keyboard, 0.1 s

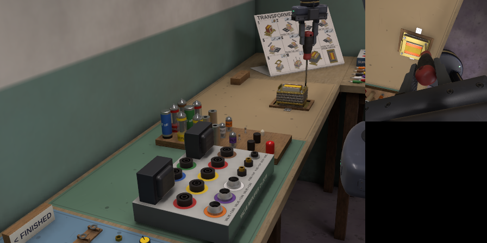R 426 294 1443, 0 100 -2, 99 0 11, 33. Base. Camera 1329, -2 37 93, 100 7 0

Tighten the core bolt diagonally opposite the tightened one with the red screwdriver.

> e13 x9
